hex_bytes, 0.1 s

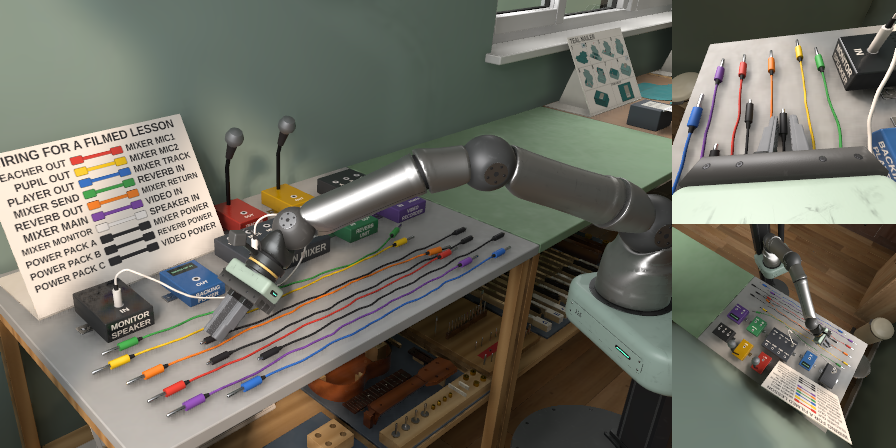R -185 669 956, -57 64 -52, -68 0 74, 16. Base. Camera 687, 1 43 90, 100 -3 0

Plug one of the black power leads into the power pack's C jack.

800800800800800800DBC800800800
